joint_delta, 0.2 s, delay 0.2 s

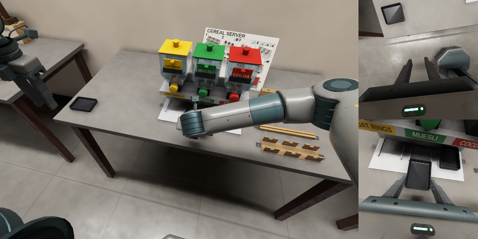R joints 83 7 -110 107 -140 83 111, 610 61 42, 60 0 -80, 1 -100 0, 83. L joints 106 88 -94 114 -85 100 -153, 431 552 237, 0 -1 -100, 1 -100 1, 43. Torso joints 649. Base. Camera 131 22 632, 64 16 -75, 24 -97 0

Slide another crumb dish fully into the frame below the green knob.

R497498499437498456465490 B500500500
